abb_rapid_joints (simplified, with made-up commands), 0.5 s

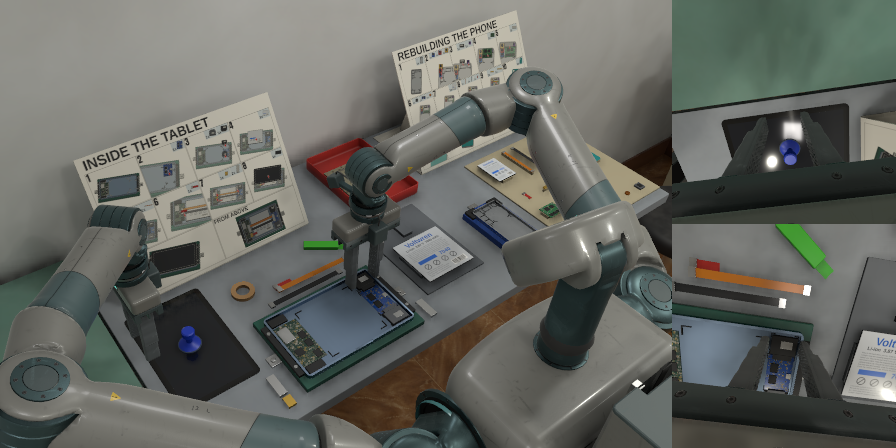R joints 109 24 -104 113 -77 78 -95, 517 -58 34, 0 0 -100, 1 -100 0, 46. L joints 124 54 -123 103 -73 81 -48, 581 373 69, -1 0 -100, 100 0 -1, 50. Torso joints 501. Camera -208 574 1022, 59 -46 -66, -59 -81 3
T_ROB_R: MoveAbsJ [108.8,24.2,-104.1,113.1,-76.6,77.8,-94.9], v10, fine, tool0;
T_ROB_R: g_MoveTo 45.8;
T_ROB_L: MoveAbsJ [123.6,54.0,-123.3,102.8,-72.6,81.5,-48.1], v10, fine, tool0;
T_ROB_L: g_MoveTo 50.5;
Set_torso [500.7];

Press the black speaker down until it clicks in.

T_ROB_R: MoveAbsJ [108.5,27.9,-104.6,115.6,-77.7,77.9,-96.0], v60, fine, tool0;
T_ROB_L: MoveAbsJ [123.6,54.0,-123.3,102.7,-72.6,81.4,-48.2], v10, fine, tool0;
